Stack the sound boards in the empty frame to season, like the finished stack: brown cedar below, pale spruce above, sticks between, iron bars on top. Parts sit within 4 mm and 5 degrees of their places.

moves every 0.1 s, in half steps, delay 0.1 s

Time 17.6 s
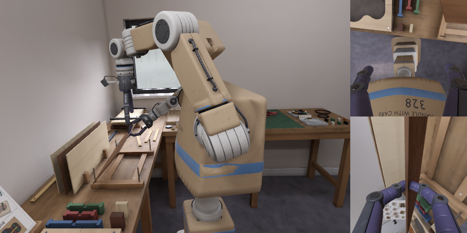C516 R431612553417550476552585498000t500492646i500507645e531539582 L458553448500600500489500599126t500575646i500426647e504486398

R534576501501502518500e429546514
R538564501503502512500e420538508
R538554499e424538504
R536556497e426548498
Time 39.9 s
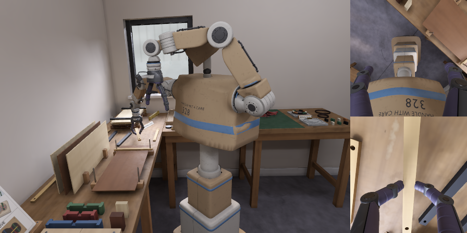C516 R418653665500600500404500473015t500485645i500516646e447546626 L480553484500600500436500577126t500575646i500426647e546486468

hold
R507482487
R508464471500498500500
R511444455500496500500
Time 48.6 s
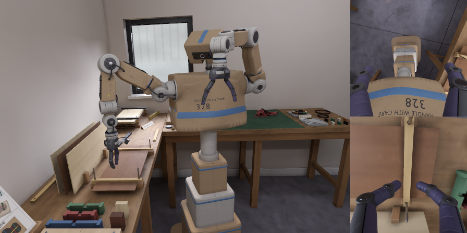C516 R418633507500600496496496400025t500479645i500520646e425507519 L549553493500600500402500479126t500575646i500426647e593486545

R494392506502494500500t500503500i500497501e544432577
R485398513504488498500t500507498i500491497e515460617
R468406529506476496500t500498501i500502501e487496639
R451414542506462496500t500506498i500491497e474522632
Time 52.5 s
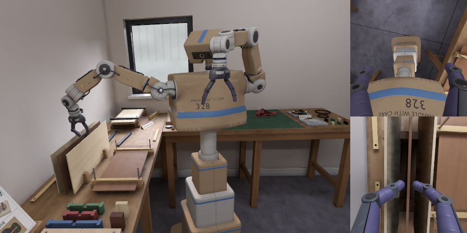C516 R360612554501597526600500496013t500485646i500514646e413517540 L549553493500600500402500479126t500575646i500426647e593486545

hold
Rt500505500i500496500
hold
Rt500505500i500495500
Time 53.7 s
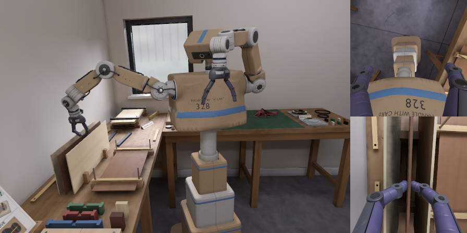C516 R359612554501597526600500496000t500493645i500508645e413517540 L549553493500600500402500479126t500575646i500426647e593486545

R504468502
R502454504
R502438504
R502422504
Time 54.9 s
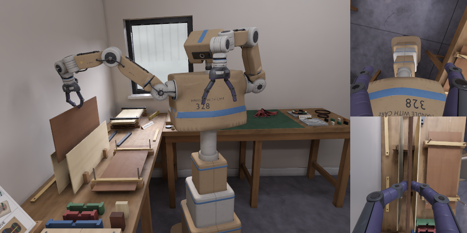C516 R359565554501597526600500496000t500493645i500508645e425501534 L549553493500600500402500479126t500575646i500426647e593486545

R502434504
R502458504
R504480504
hold
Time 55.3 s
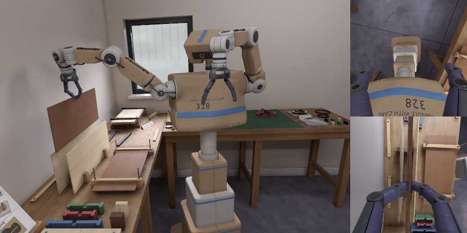C516 R359553554501597526600500496000t500493645i500508645e425501532 L549553493500600500402500479126t500575646i500426647e593486545

hold
hold
hold
hold
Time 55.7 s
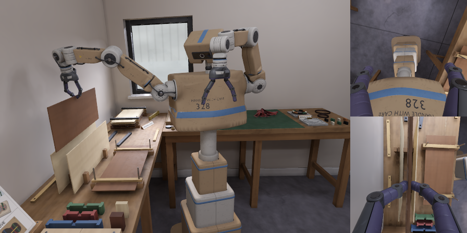C516 R359553554501597526600500496000t500493645i500508645e425501532 L549553493500600500402500479126t500575646i500426647e593486545

R502496504
hold
hold
hold
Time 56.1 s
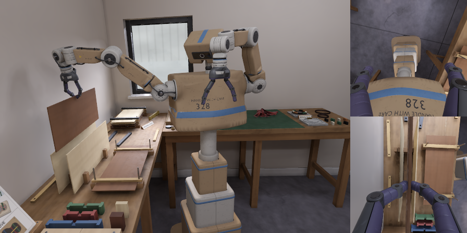C516 R359553554501597526600500496000t500493645i500508645e425501532 L549553493500600500402500479126t500575646i500426647e593486545

B500502500
R504496504 B500508500
B500517499
B501527497
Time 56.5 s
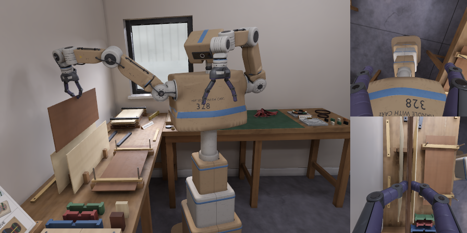C516 R360554555502596526600499496000t500493645i500508645e426501533 L550553493500600500402501479126t500575646i500426647e594486545

B501536496
B501544495
B501552495
B501557494
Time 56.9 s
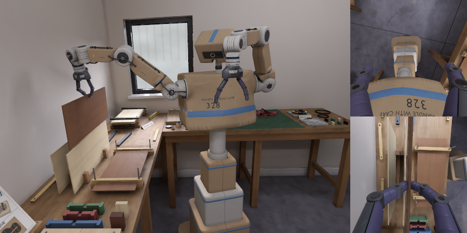C516 R377553560502597526600500495000t500493645i500508645e441500537 L566553497500600500402500480126t500575646i500426647e608486548

B501563494
B502568493
B502570493
R502498502 B502574493
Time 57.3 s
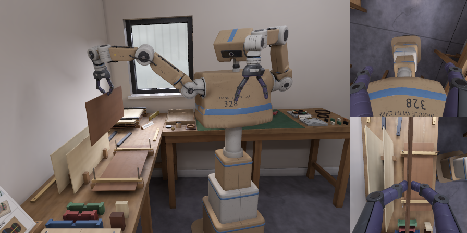C516 R402553568502597526600500493000t500493645i500508645e464501543 L590553501500600500402500482126t500575646i500426647e632486551

B502574493
B502572493
B501571493
B501569493
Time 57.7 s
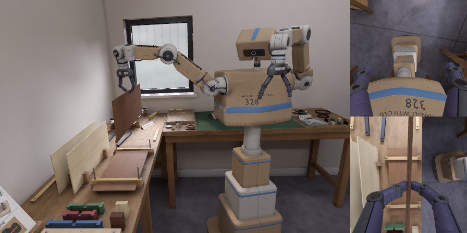C516 R432553577503597526600500491000t500493645i500508645e493501551 L619553506500600500401500484126t500575646i500426647e662486555

B502562494
B502557494
B501552495
B500543496
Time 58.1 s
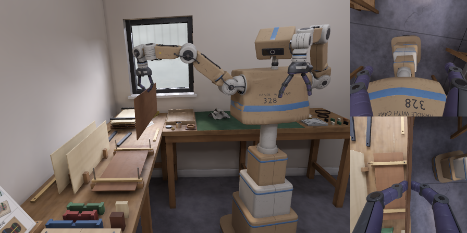C516 R458553584503597526599500489000t500493645i500508645e519502557 L643553509500600500401500485126t500575646i500426647e687486558

B501535496
R500498504 B501526497
B500517498
B500508499
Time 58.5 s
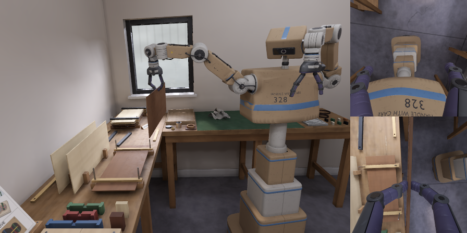C516 R471553587503597526599500488000t500493645i500508645e533502560 L655553511500600500401500486126t500575646i500426647e702486559

hold
hold
hold
hold
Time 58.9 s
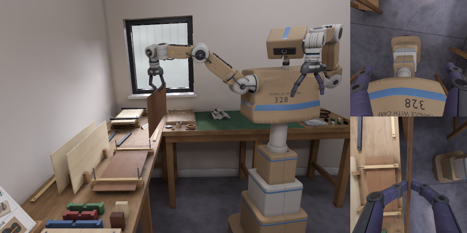C516 R472554587504597526599499488000t500493645i500508645e536502560 L656553511500600500401500487126t500575646i500426647e704486559

hold
hold
hold
hold
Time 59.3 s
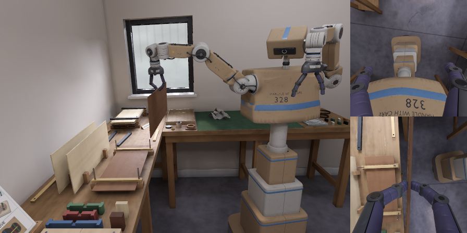C516 R472553587503597526599500488000t500493645i500508645e536501560 L657553511500600500401500487126t500575646i500426647e705486559

R487506491501500508500
R472516478501498516500
R455530463502496526500
R440540455503496534500
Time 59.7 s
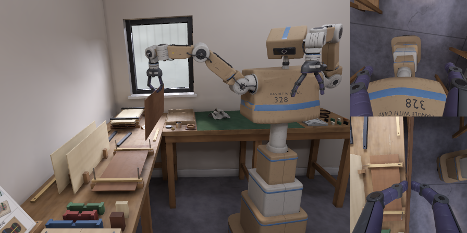C516 R468556584496596527599507489000t500493645i500508645e536501560 L656553511500600500401500487126t500575646i500426647e704486559

R430546447501496538500
R426548446501496540500
R425548444501496540500
R428548445503496540500
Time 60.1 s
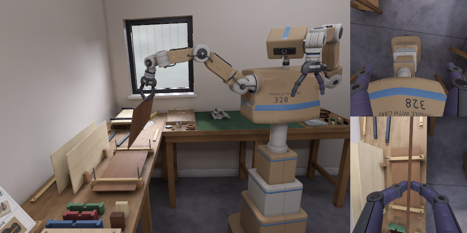C516 R452566573471592528594532492000t500493645i500508645e535503558 L656553511500600500401500487126t500575646i500426647e704486559

R425548444503496542500
R430550445503496540500
R436558451501496540500
R449566458501496540500
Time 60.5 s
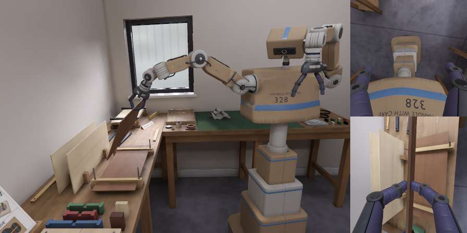C516 R436577561448580529583556495000t500493645i500508645e531510553 L656553511500600500401500487126t500575646i500426647e705486559

R465578465501496542500
R482584473501496540500
R499590484501498536500
R513592493500498532500
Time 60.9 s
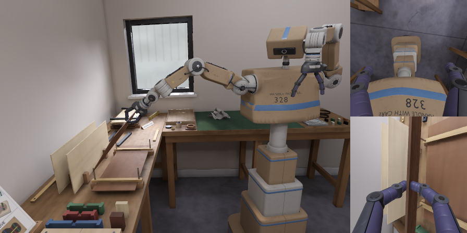C516 R429594554428563529565576497000t500493645i500508645e527519550 L656553511500600500401500487126t500575646i500426647e705486559

R522592498502498530500
R526590502502500528500
R528584504500500524500
R530576504500500520500
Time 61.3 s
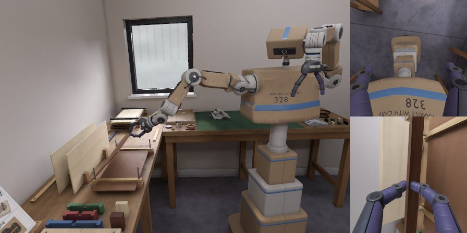C516 R432613553417547530549587498000t500493645i500508645e522533549 L656553511500600500401500487126t500575646i500426647e705486559

R536564501
R538554501500500506500
R536554501
R532560501
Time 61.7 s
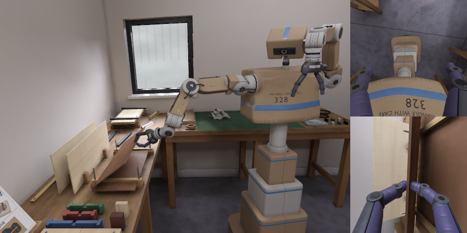C516 R439627553414541530543590499000t500493645i500508645e520547552 L656553511500600500401500487126t500575646i500426647e705486559

R526566502
R520566502
R514566503
R512560503
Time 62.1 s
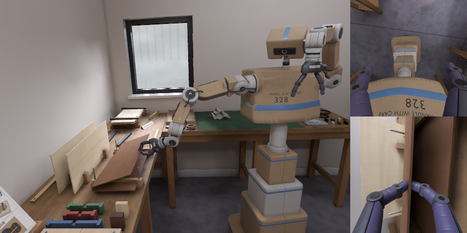C516 R444641553414541530542591498000t500494644i500508645e520561556 L656553511500600500401500487126t500575646i500426647e704486559

R510552501
R508542501t500522487i500463475
R504522502
hold
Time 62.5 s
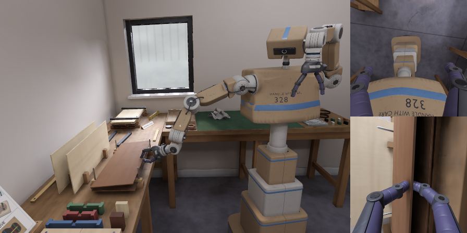C516 R445652553414541530542591498000t500494644i500509646e522572558 L656553511500600500401500487126t500575646i500426647e705486559

R502496502
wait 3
Rt500521488i500462473
R502492504
hold
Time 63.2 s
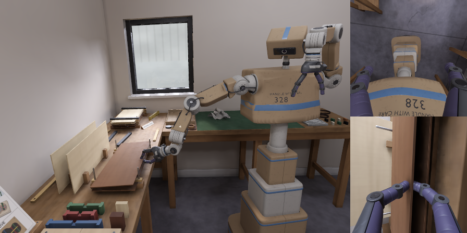C516 R445652553414541530542591498000t500494644i500509646e523573558 L656553511500600500401500487126t500575646i500426647e704486559

hold
hold
R504502500500498500500
R504508498t500516491i500470481
Rt500506497i500489495
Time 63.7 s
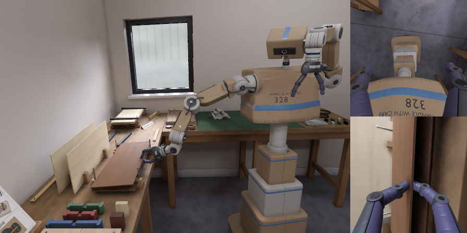C516 R445652553413541529542591499000t500494644i500509646e523573558 L656553511500600500401500487126t500575646i500426647e704486559

R502496502t500499500i500501500
R504492504t500497500i500502500
R508490503t500496500i500502499
R514494503i500501499
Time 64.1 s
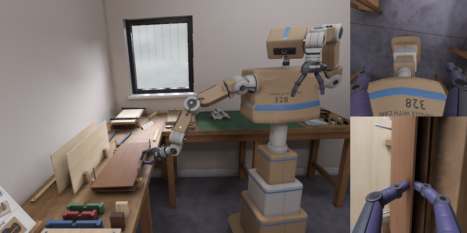C516 R445653552413541529542591499004t500493644i500513647e523574558 L656553511500600500401500487126t500575646i500426647e704486559

R518500503
R520504502
R520504502
R520500500i500498499
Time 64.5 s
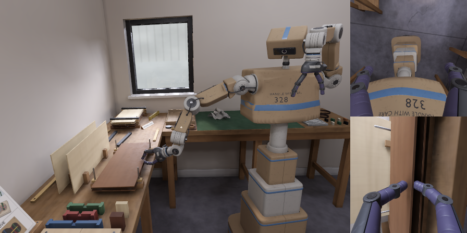C516 R448654552413541529542591499009t500490644i500515647e523574558 L656553511500600500401500487126t500575646i500426647e704486559

R518496501
R510490503t500498501i500499500
R502486504t500497501
R494488502t500496501
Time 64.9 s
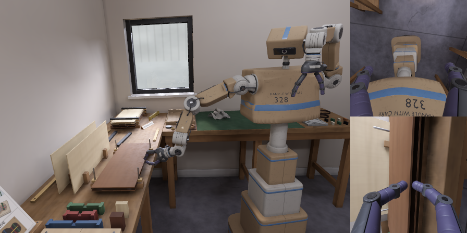C516 R451654552413541529542591499008t500490644i500514646e523574558 L656553511500600500401500487126t500575646i500426647e704486559

R490492503t500497501i500501500
R492494503
R500492504
R518486503
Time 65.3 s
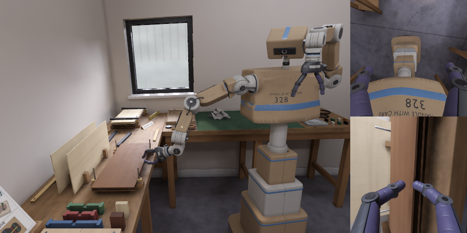C516 R449653552413541529542591499013t500486645i500515647e523573558 L656553511500600500401500487126t500575646i500426647e704486559

R536478503500500498500t500499500
R553464510499498490500
R558452520500496480500t500497500i500502500
R547452532501494468500
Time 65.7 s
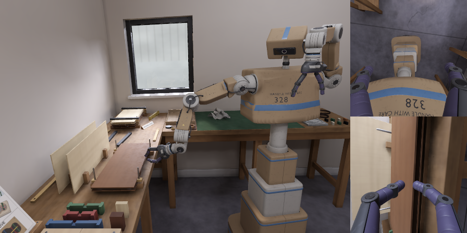C516 R455650552414543528545589499014t500485646i500515646e521567558 L656553511500600500401500487126t500575646i500426647e704486559

R534458548504494454500t500496500i500504500
R524462556506494445500
R520460557506494443500t500496500i500504500
R520458557506492443500
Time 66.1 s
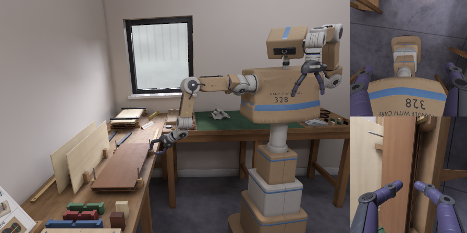C516 R462642560428565525568574504021t500481646i500518646e521541548 L656553511500600500401500487126t500575646i500426647e704486559

R518458555504492446500t500496500i500504500
R516460555504492446500
R516462553502492446500t500496500i500504500
R516464553502490446500
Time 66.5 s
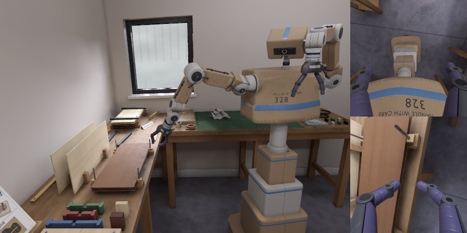C516 R467635572456586524590543510029t500477646i500522647e526526544 L656553511500600500401500487126t500575646i500426647e704486559

R516464551504490448500t500497500i500503500
R515470543505492456500
R513478535503496466500
R510488519500498480500
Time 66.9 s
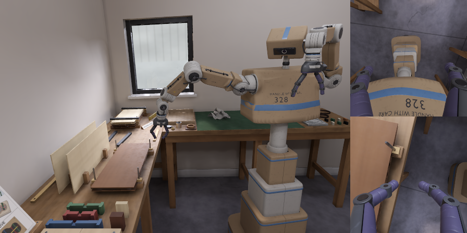C516 R470629581487596525598508517036t500473646i500526647e524526549 L656553511500600500401500487126t500575646i500426647e704486559

hold
hold
hold
hold
